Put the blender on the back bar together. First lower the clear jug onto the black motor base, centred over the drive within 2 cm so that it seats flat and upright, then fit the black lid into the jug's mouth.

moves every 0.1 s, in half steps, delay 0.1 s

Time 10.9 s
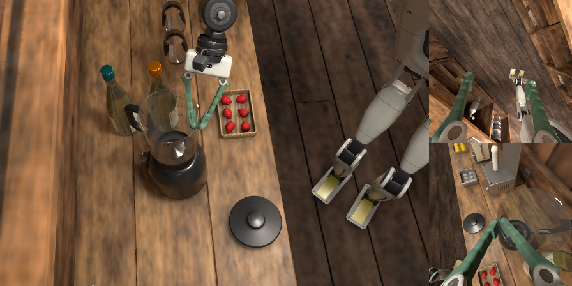C565 R484721366483572433402490514002e509653491 L674695268500600500423500563124e733608314

hold
R500500500500500500540
R500500500500500500540
R500500500501500502540
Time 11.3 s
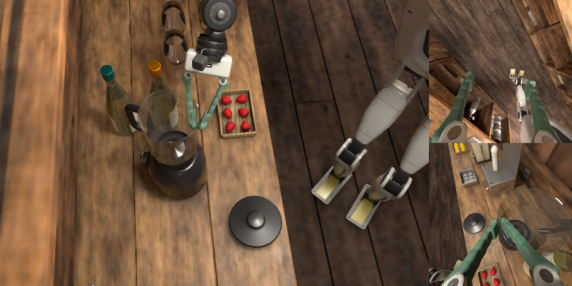C565 R484720365483572432401490514009e509653491 L674695268500600500423500563124e733608314

R501502502501500502540
R500502500500500500540
R500502500500500500534
hold
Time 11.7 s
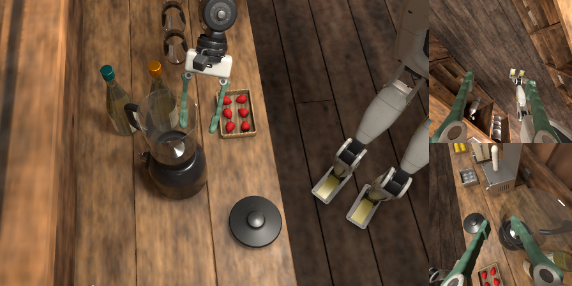C565 R484721365483572433402490514065e509653491 L674695268500600500423500563124e733608314

hold
hold
hold
R500470500
R500440500
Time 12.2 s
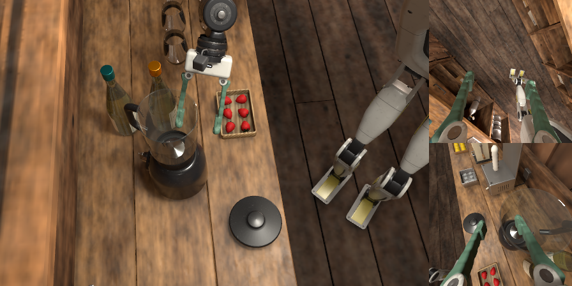C565 R484719366483572433402490514070e510652491 L674695268500600500422500563124e733608314

R502414499500498500500
R510408493502496499500
R537428469503496498500
R565464446505494497500
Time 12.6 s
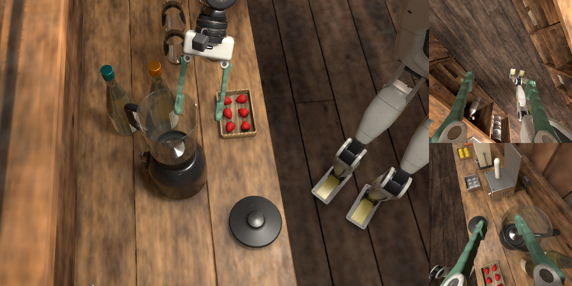C565 R487701363485572433401490512070e512643489 L674694268500600500422500563124e733608314

R580500433505494497500
R581522430505492497500e497476430
R570550439505492497500
R559572452504492495500
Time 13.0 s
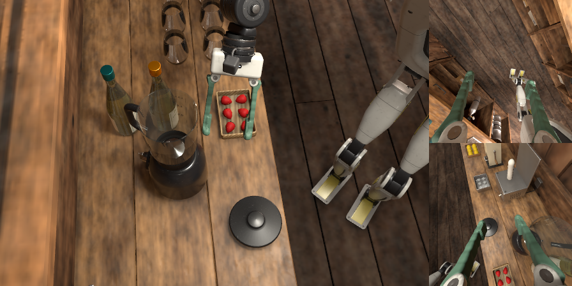C565 R504705349490576436401492506070e512637474 L674695268500600500423500563124e733608314

R548590464504492495500
R538598470504490495500
R531604477504490495500
R526606481504492495500
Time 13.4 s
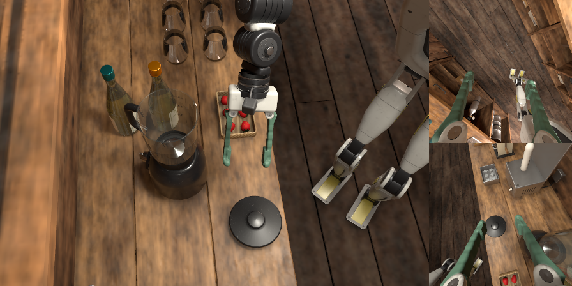C565 R513729342497579438400496499070e510642462 L674695268500600500422500563124e733608314

R524608482505492497500
R522606483503492498500e484554453
R521606484502494496500
R518604488502494496500
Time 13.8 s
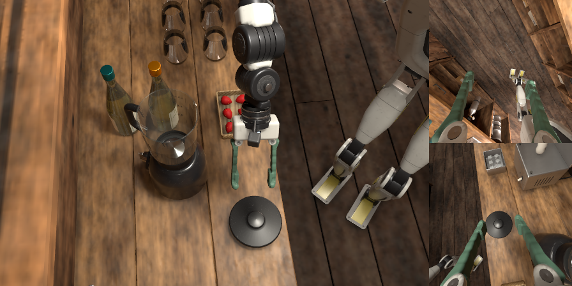C565 R518749338502581441400498494070e506652452 L674695268500600500423500563124e733608314

R516592487503494498500
R515584490
R512572490500498500500
R510560493
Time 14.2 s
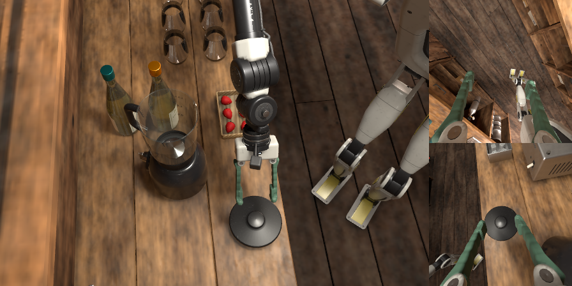C565 R521767336505582442400500491070e506662443 L674695268500600500423500563124e733608314

R507546496
R503534498
R502518499
hold
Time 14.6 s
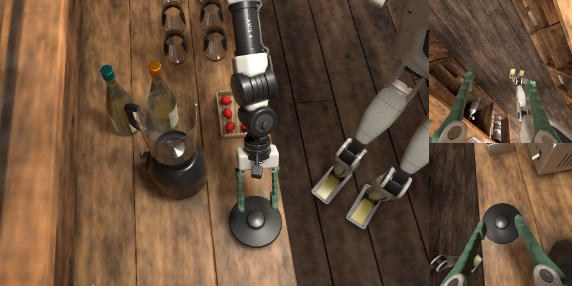C565 R522775335505581442400500491070e505666440 L674695268500600500423500563124e733608314

hold
hold
R499514491
R500530481
R503542476
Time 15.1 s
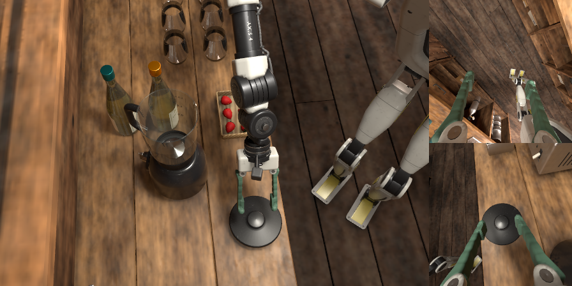C565 R522778333505581442400500491070e506668437 L674695268500600500422500563124e733608314

R502544474499500498500
R501542480
R501536487500500500500
R501528494
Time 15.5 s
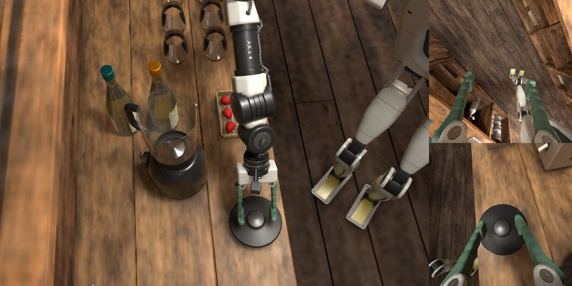C565 R522787329506581442400500491070e507675432 L674695268500600500423500563124e733608314

R502524499
R500514500
hold
hold
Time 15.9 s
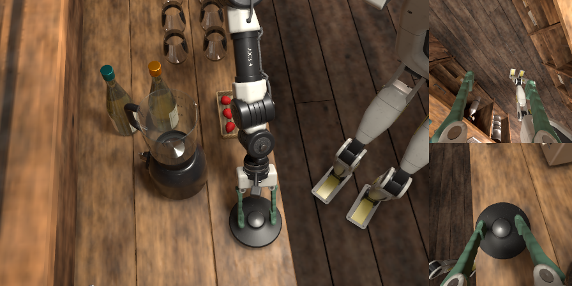C565 R522790329505581442400500491070e507677431 L674695268500600500422500563124e733608314

hold
R500498500500500500460
R499500498500500500460
R499500498500500500460
R500500500
R501500502500500500460
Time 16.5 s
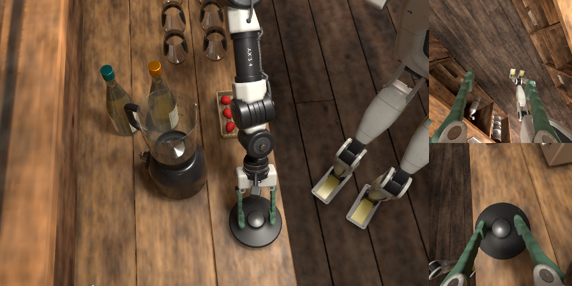C565 R522790329505581442400500491055e507677430 L674695268500600500423500563124e733608314

R500500500500500500460
R500500500500500500490
R500500500500500500490
R500500500500500500490
